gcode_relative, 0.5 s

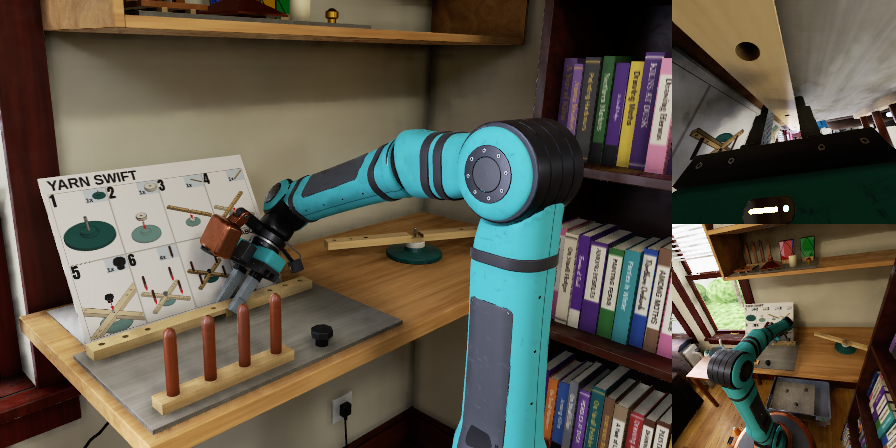R 587 84 27, -1 67 -74, -100 -1 0, 32. Camera -299 657 481, 69 -67 -28, -69 -72 2

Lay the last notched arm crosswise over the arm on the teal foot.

G91 G1 X-27.5 Y-30.8 Z64.2 A0.1 B0.1 C-0.1 S0.0
